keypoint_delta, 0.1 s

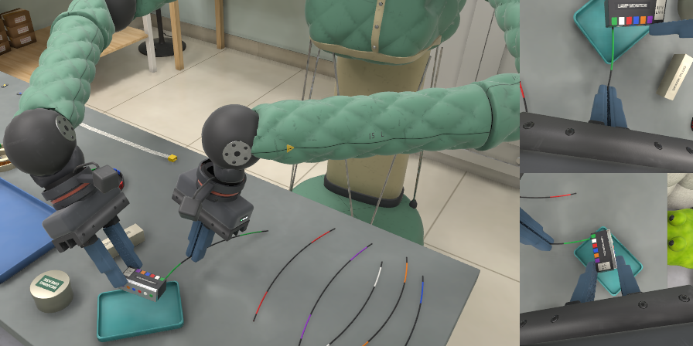R -187 537 512, 47 83 -30, -33 -15 -93, 29. L -96 565 579, -30 95 -6, -77 -21 61, 1. Camera 611, 0 58 81, 100 0 0

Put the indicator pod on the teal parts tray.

R499502500499499495502501505 L500501500495498503502500497
